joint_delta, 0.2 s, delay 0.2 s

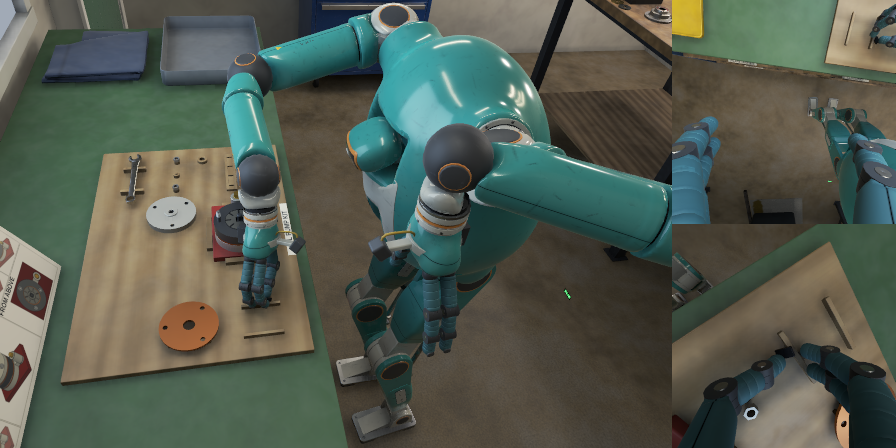R joints 90 18 -75 89 78 -69 35, 399 162 31, 3 32 -95, 58 77 28, 18, tips 0 -7 145, 12 24 147, -12 31 147. L joints 95 128 -61 134 -57 96 -59, 233 399 265, 1 0 -100, 0 -100 0, 126, tips 0 75 145, 12 -74 147, -12 -74 147. Torso joints 471. Base. Camera 498 779 822, -25 -67 -69, -96 28 7

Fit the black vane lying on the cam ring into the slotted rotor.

R501493500491500501498502t500499500i500500500m500500500 B500500500
